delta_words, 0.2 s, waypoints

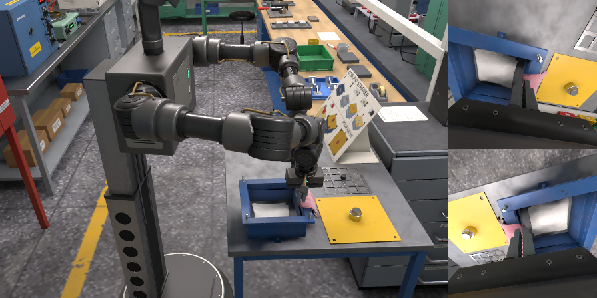R 230 828 990, 1 98 17, -100 1 -1, 4. L 229 828 1094, 1 98 -17, 100 0 1, 4. Base. Camera 1814, -1 54 84, 100 3 0

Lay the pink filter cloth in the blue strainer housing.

R left 43 down 24 tipaway 0 close 2 L left 43 down 24 near 1 tipaway 0 close 4 B500500500
